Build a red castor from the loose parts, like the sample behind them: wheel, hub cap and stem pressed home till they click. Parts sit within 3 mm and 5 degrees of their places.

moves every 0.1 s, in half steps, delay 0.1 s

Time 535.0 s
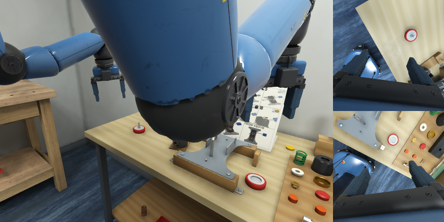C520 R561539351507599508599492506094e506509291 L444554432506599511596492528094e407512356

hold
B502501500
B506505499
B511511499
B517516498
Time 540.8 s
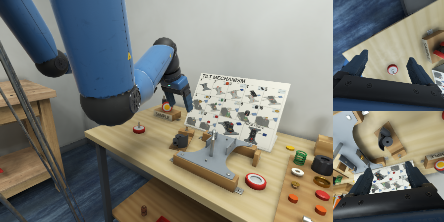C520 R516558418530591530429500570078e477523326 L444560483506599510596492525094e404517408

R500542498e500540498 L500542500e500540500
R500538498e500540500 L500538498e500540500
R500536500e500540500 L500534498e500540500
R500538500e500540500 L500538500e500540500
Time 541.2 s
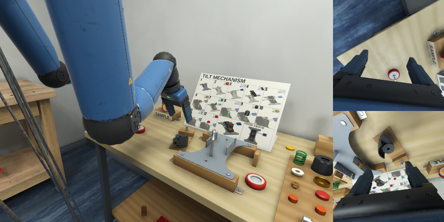C520 R516570418530591530429500570078e477534325 L444571483506599510596492525094e404529407

R500538500e500540500 L500538500e500540500
R500534500e500540500 L500534500e500540500
R500522500e500536502 L500524500e500536502
R500508500
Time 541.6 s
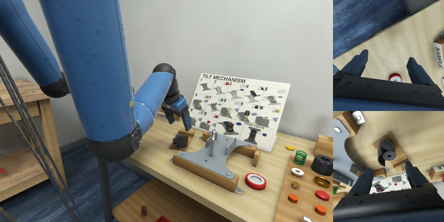C520 R516577418530591530429500570078e477541325 L444579483506599510596492525094e404535407

hold
hold
hold
hold
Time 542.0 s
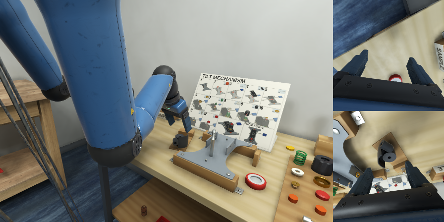C520 R516578418530591530429500570078e477543326 L444580483506599511596492525094e404538408

R511518506500502500500
R520534513
R516538510
R505534503
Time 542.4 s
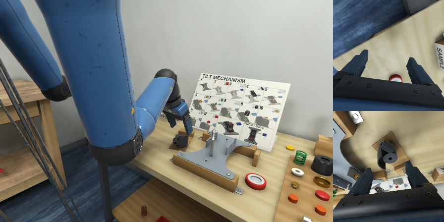C520 R519583420530591530429500571078e478543327 L444580483506599510596492525094e404538408

R500532500
R500532500
R500532500
R500528498
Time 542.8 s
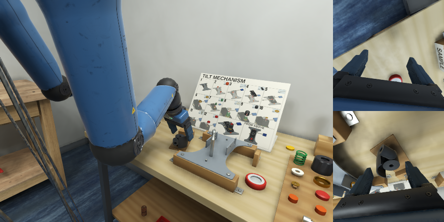C520 R519590420530591530429500571078e478543327 L444580483506599510596492525094e404538408

R500518498
hold
hold
R498498500500500500460
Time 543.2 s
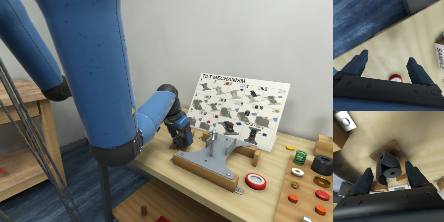C520 R519593420530591530429500571078e478543326 L444580483506599510596492525094e404538408

R498500500500500500460
R500500500500500500460
hold
R500500500500500500460
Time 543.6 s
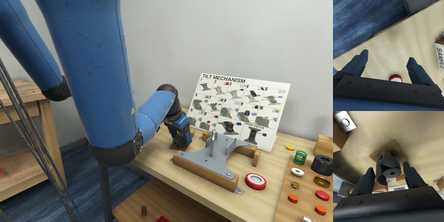C520 R519593420530591530429500571056e478543326 L444580483506599510596492525094e404538408

R500500500500500500460
R500500500500500500490
R500500500500500500490
R500500500500500500490
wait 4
R500476500
R498452502
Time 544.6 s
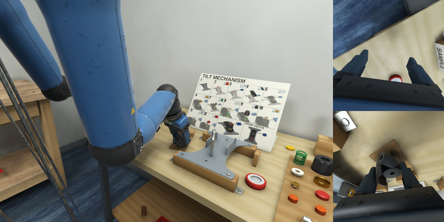C520 R519593420530591530429500571055e478543326 L444580483506599510596492525094e404538408

R488440512498490500500
R473440522496476503500
R451456539496464503500
R433474556496456503500
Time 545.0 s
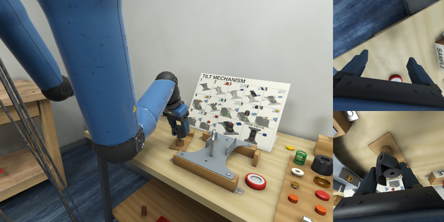C520 R516582423527591531424500564055e479543329 L444580483506599510596492525094e404538408

R424488564496454503500
R425498566498454502500
R424506564502454502500
R422510564502454502500
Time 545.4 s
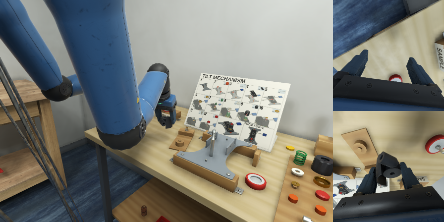C520 R498579438512592536405500531055e478540340 L444580483506599510596492525094e404538408

R424508562504454501500
R426506559504456499500
R439504551504464499500
R453498539504472501500
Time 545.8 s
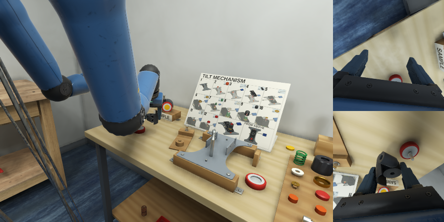C520 R482581451499592540400500497055e476536349 L444580483506599510596492525094e404538408

R475498520504484501500
hold
hold
hold
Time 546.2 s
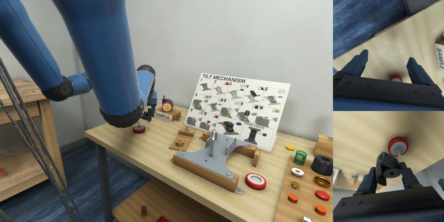C520 R477581455494591542401500487055e476535351 L444580483506599510596492525094e404538408

R480504501
R460512500
R465520499
R482524499
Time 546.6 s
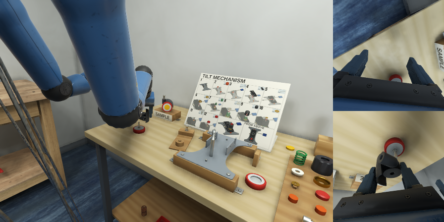C520 R473582455495591542401500488055e474535351 L444580483506599510596492525094e404538408

R494526499
R500526498
R500528500
R500528500
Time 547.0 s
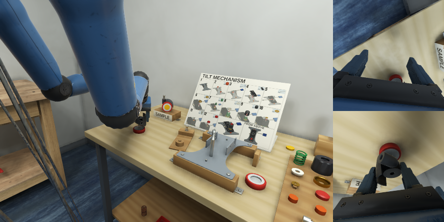C520 R471589455494591542401500488055e473535351 L444580483506599510596492525094e404538408

R500526500
R500524498
R500514498
hold
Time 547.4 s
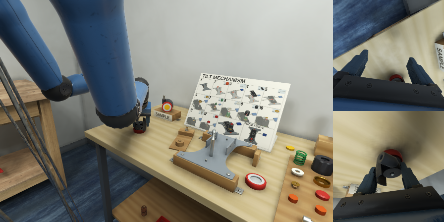C520 R471594455494591542401500488055e473535351 L444580483506599510596492525094e404538408

R500500500
hold
R500498500500500500521
hold
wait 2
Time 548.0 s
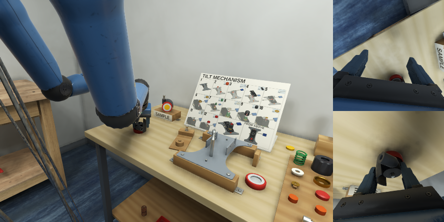C520 R471595455494591542401500488055e473535351 L444580483506599510596492525094e404538408

hold
hold
hold
hold
R500474500
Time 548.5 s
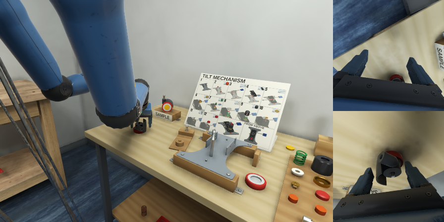C520 R471595455494591542401500488076e473535351 L444580483506599510596492525094e404538408

R502448498500500500508
R518442487500494498500
R536448472500488498500
R556458455500484498500
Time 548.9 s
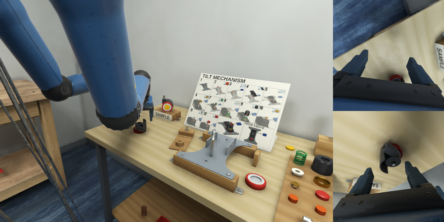C520 R473584453494591542401501484080e474536349 L444580483506599510596492525094e404538408

R570464441499478494500
R575470434499476492500
R575474430499474492500
R574478428499474490500
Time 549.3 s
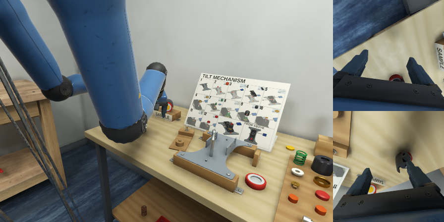C520 R491576438490591540406505466084e479540339 L444580483506599510596492525094e404538408

R577480430498474488500
R576482428496472486500
R576484426496472484500
R576486428496470484500
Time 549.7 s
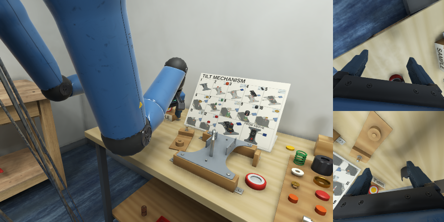C520 R505572424491592537415512449084e482541333 L444580483506599510596492525094e404538408

R578490426495470482500
R578492426493470481500
R578494424493468481500
R578496426493466481500
